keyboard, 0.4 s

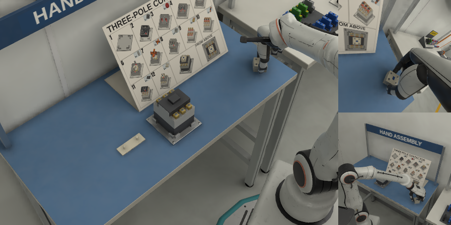R 317 1084 1075, -1 100 0, 8 0 100, 25, tips 21 34 176, 22 100 178, 9 62 105, -14 57 94, -30 55 84. Base. Camera 1115, 0 79 62, 100 0 0

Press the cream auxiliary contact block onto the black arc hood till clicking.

> x18 thumb 0 11 -2 index 1 -10 -2 middle 0 0 -2 ring 0 0 -2 little 0 0 -2
